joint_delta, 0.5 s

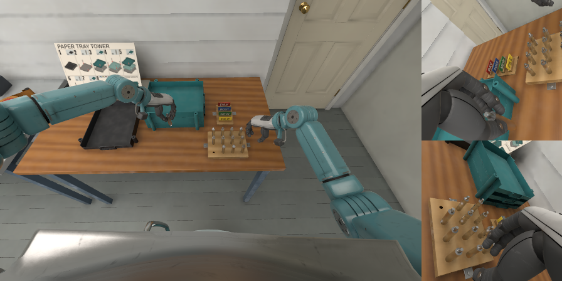R joints 27 18 -20 83 42 -67 -30, 512 -170 146, 0 0 -100, 71 71 0, 30, tips 15 24 125, 24 70 125, 6 69 125. L joints 70 40 -88 76 83 -37 -11, 560 189 200, 1 0 -100, -71 70 -1, 8, tips 16 -34 124, 24 -57 125, 7 -58 125. Torso joints 433. Base. Camera 103 2 718, 56 2 -83, 3 -100 0

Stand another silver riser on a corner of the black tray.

R495438465365473621456500t500500500i500500499m500500500 L508505492491524502477492t500496499i500501500m500503499 B500500500
